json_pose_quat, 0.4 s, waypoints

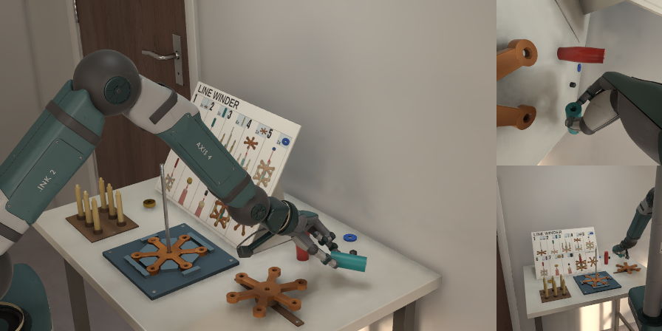R 699 117 818, 60 -40 -69, 56 83 0, 14, tips 15 25 124, 15 64 126, 7 45 63. Camera 184 -971 1538, 28 87 -40, 95 -31 -3
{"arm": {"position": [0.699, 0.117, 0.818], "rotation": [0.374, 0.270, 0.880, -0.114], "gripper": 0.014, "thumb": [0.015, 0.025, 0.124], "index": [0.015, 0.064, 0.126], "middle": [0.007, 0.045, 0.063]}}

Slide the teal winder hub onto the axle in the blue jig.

{"arm": {"position": [0.699, 0.116, 0.926], "gripper": 0.000, "thumb": [0.016, 0.036, 0.122], "index": [0.017, 0.053, 0.122], "middle": [0.007, 0.045, 0.062]}}
